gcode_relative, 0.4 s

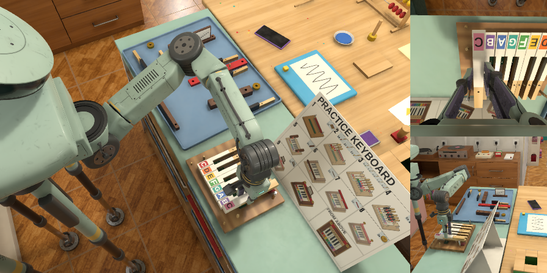R 561 -293 87, -1 0 -100, 0 100 0, 21. Base. Camera 293 -545 1012, 23 45 -86, 89 -46 0

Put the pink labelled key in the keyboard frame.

G91 G1 X-0.1 Y0.0 Z-3.8 A0.0 B-0.3 C0.0 S0.1
